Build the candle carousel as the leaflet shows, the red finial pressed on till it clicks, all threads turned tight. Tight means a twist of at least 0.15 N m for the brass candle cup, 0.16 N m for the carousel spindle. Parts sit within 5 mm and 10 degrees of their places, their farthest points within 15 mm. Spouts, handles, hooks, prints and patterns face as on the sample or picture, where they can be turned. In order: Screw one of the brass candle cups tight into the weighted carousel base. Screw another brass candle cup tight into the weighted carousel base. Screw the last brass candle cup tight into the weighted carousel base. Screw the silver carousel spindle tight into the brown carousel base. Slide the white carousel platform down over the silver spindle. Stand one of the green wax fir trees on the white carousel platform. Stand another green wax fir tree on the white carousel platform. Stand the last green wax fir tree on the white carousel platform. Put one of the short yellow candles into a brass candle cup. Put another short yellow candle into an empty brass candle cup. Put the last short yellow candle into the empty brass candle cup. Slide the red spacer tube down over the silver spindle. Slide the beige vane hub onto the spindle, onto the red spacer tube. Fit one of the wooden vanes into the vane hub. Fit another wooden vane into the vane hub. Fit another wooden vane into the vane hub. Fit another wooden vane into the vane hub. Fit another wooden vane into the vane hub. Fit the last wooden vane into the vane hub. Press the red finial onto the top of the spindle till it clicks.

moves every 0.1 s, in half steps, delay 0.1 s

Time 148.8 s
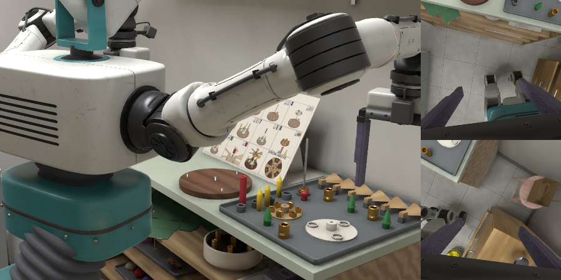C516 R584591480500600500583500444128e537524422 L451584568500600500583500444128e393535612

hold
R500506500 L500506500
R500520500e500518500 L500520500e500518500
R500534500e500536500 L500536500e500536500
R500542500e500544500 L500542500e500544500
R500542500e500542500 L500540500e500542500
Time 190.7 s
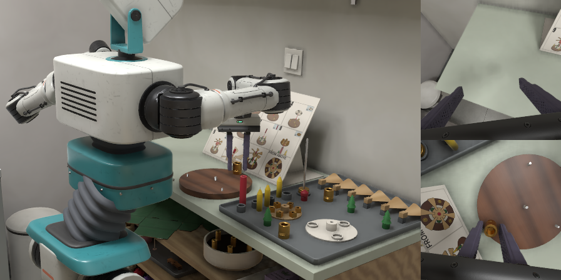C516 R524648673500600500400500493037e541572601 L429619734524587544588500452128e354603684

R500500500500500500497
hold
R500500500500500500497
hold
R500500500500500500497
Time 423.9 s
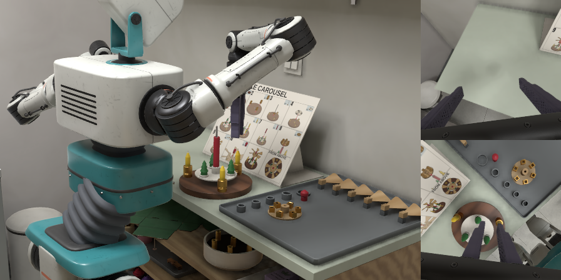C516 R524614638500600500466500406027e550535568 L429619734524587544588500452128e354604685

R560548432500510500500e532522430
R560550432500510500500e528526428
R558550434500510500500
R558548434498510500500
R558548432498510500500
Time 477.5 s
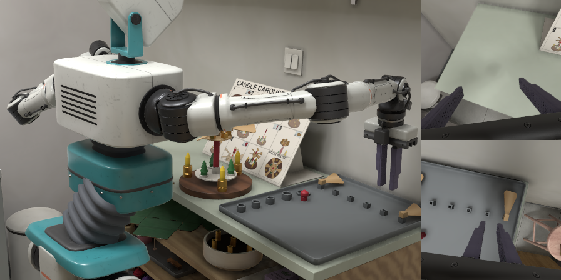C516 R622634599509599508561501421026e563564540 L429619734524587544588500452128e354604685

R531546482
R510536495500502498500
R502520500
hold
hold
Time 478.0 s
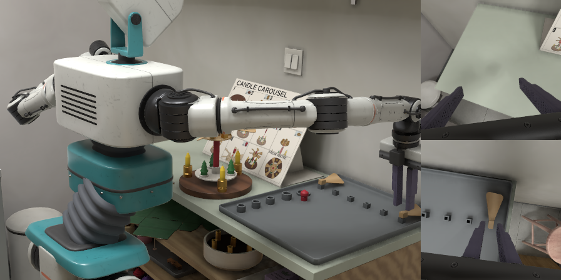C516 R630644594511599508558500419026e564570542 L429619734524587544588500452128e354604685

hold
R500514500
R500526500e500504504
R500530500
R500522502
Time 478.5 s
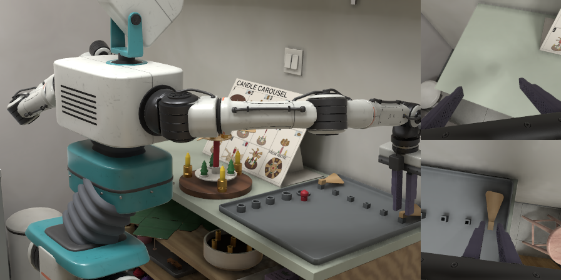C516 R630649594511599508558500419026e564571543 L429619734524587544588500452128e354605685

R498514500
hold
hold
R500500500500500500474
hold
hold
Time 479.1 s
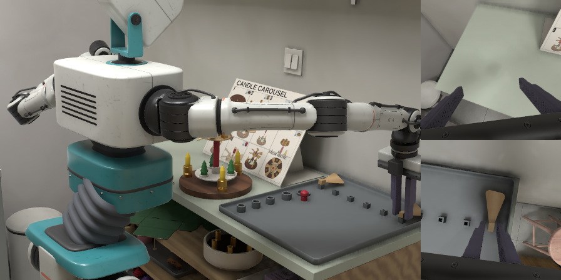C516 R630650594511599508558500419026e564572543 L429619734524587544588500452128e354605685

hold
hold
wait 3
R500486502
R500472502
R500458500
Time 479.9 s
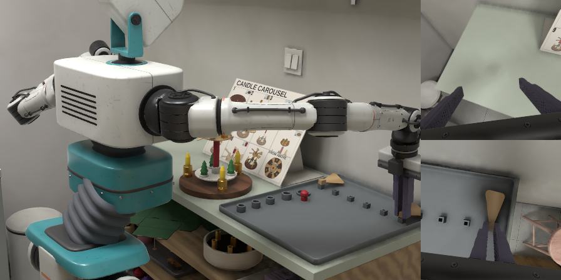C516 R630650594511599508558500419012e564571543 L429619734524587544588500452128e354605685

R500452500
R496440500500498500500
R488426505500494500500
R473418514500484500500e495460488
R455422523500472500500e493458482
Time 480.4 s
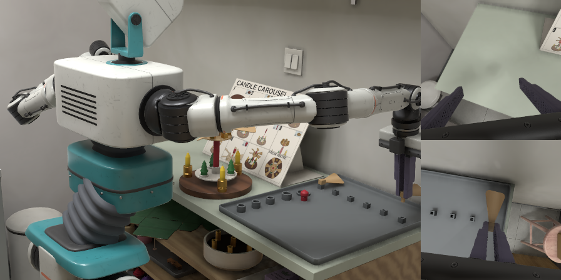C516 R628632595511599509561500421012e563563540 L429619734524587544588500452128e354604685

R434438534500462500500
R420458539500454502500
R412470543500448502500
R411476545500446502500
R409480546500448502500
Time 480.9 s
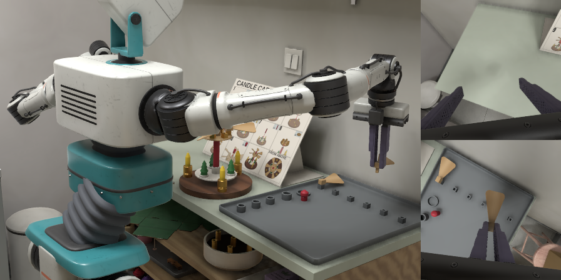C516 R610618604508599512586500448012e561558535 L429619734524587544588500452128e354604685

R409480546502448502500e498488502
R408480544502446500500e498484508
R408478544500446500500e499486514
R408478544500448502500e499488522
R408480544500448502500e500488526
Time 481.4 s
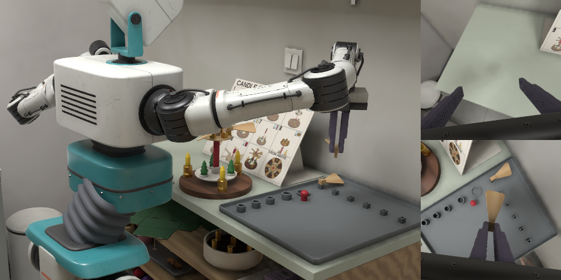C516 R585612616501599515600499497012e561555536 L429619734524587544588500452128e354604685

R409480546502448502500e500488532
R408478544502448502500e500490536
R408478544500446502500e499490542
R410480541500446502500e495486548
R410480541500448502500e493486553
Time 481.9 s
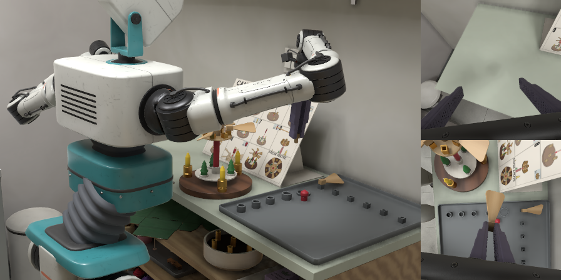C516 R556606630492599513586500552012e560551548 L429619734524587544588500452128e354604685

R408478544502448502500e491486557
R408478542502448502500e488486561
R410478541500448500500e482484565
R410478541500448502500e478486569
R410480541502448502500
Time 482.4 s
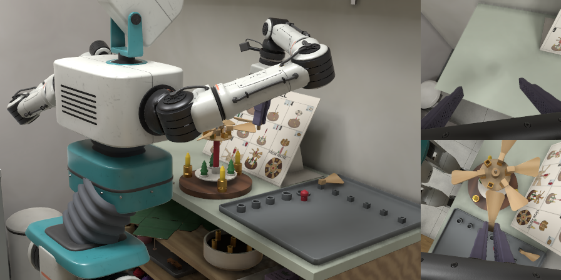C516 R531600641486599508549500587012e556546566 L429619734524587544588500452128e354604685

R410480541502448502500
R412480541500448502500
R410482541500448502500e455490577
R414492539502450500500e452492571
R434522530502460500500e467508554
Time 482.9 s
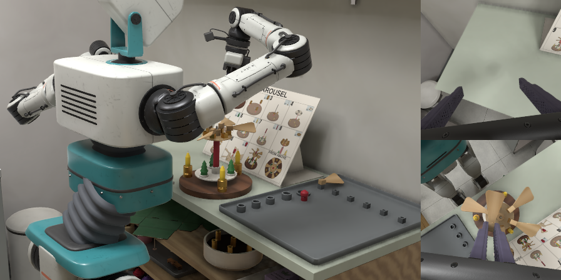C516 R506595653483599499501501600012e545544587 L429619734524587544588500452128e354604685

R457552521500474502500e486524533
R481554511500488502500
R494536504
R500518500
hold
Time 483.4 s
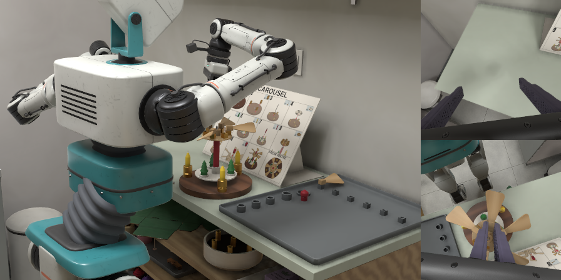C516 R498605657483598497484500599012e543549592 L429619734524587544588500452128e354604685

hold
hold
R500508498500498502500
R498516498
R498516500
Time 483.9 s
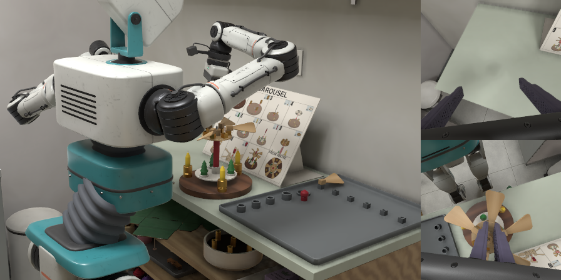C516 R498607657482598497483500599012e543550592 L429619734524587544588500452128e354604685

R500512500500500498500
R500508500502500494500
R498506500504500492500
R500510500502500492500
R500514500500500494500
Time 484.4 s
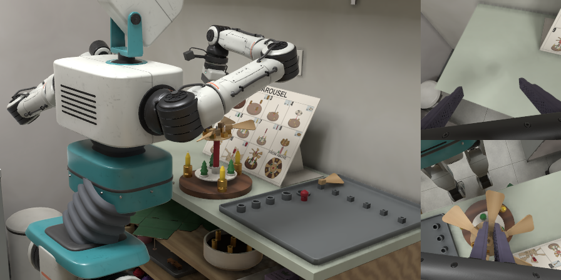C516 R497609657487599498483499599012e543550593 L428619734524587544588500452128e354604685

R502522500500500496500
R502530500
R502534500500500498500
R502534500
R502528500498500498500
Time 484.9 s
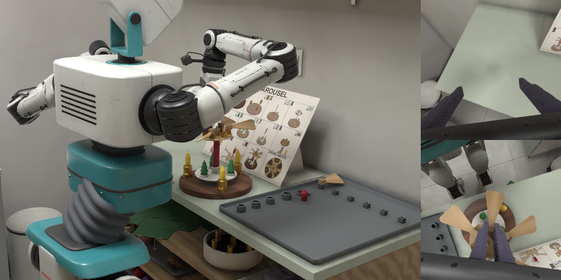C516 R497612657489599499483499598012e543551593 L428619734524586544588500452128e354604685

hold
hold
R504522500
R504516500
R504510500
R504506500500500498510
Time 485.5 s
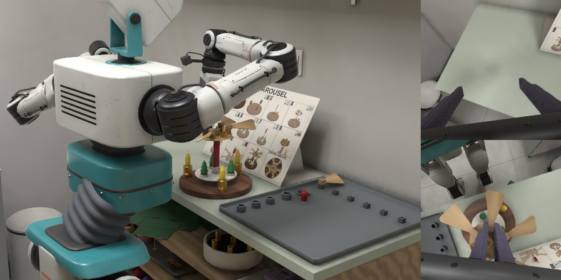C516 R497612657489599499483499598012e543551593 L428619734524587544588500452128e354605685

R502504500500500498507
hold
hold
R500498500
R500486500e496486498
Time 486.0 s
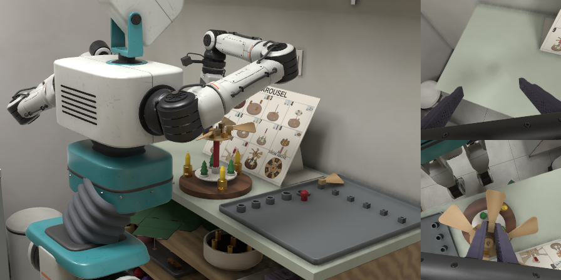C516 R498612657489599498483500598019e543551593 L429619734524587544588500452128e354604685

R500474500e494480498
R500462500e492480498
R506452500e492478496
R528444500500496496500
R552444497502492494500
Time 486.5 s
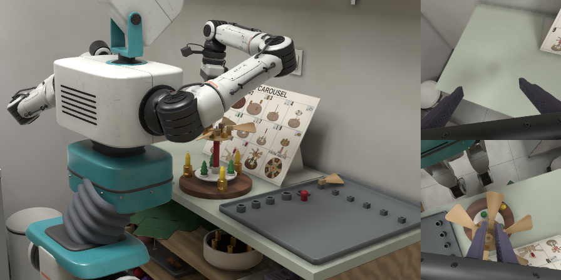C516 R498604657489599499483500598019e542546592 L429619734524587544588500452128e354605685

R576474495501488490500
R596506496503486488500
R602524496503486488500e528510468
R602528496503486486500
R600526496505486486500
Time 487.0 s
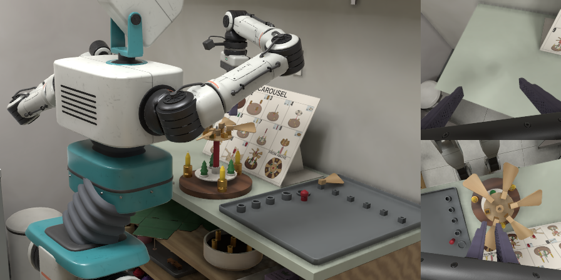C516 R520599656499600500472499596019e546545586 L429619734524587544588500452128e354604685

R602526496505486486500
R602526496505486486500
R600526498505486488500e522516469
R600526498505486488500e520514467
R600526498507486488500e518514471
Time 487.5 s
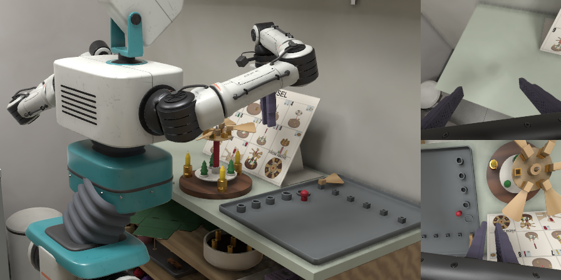C516 R551607655512599506457499590019e554551576 L429619734524587544588500452128e354604685

R598530498507486488500
R596534498507486488500
R590544499507488488500
R582558497507490490500
R564574498506490492500
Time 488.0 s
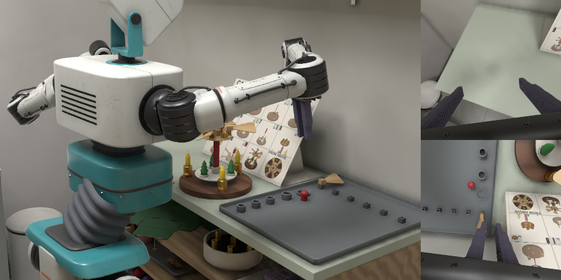C516 R577618654521597514446499584019e559559569 L429619734524587544588500452128e354604685

R548584499504492494500
R530586500504496496500e508536494
R516582501
R506562502
R500538500
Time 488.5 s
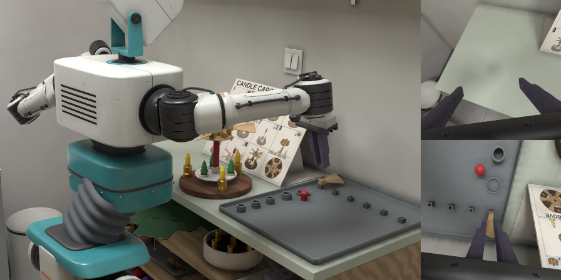C516 R587638654524595518442499582019e561568567 L429619734524587544588500452128e354604685

R498516500
hold
R500500500
hold
R500502500
R500514500500498498500
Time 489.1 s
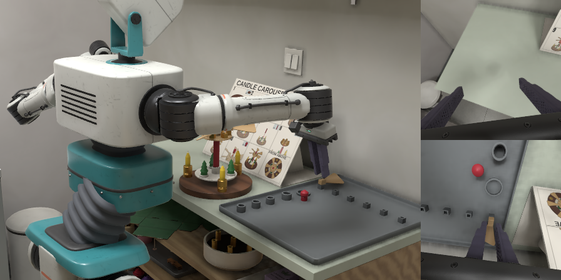C516 R587644654524595518442499582019e561570567 L429619734524587544588500452128e354604685

R500526500
R500528500
R500524502
R500514500
R500504500
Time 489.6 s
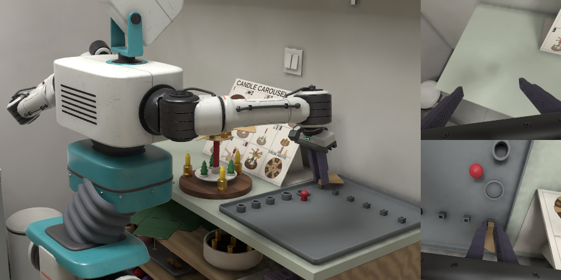C516 R587650654525595518441500581019e561574568 L429619734524587544588500452128e354604685

hold
R500500500500500500481
hold
hold
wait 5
R500486500
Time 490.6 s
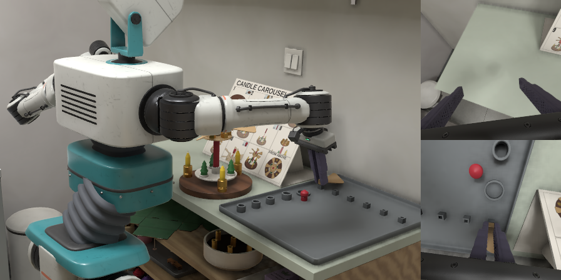C516 R587650654525595518441500581012e561574568 L429619734524587544588500452128e354604685

R500472500
R500460500
R498452500e500474500
R496438500498502500500e496462500
R492426500500506500500
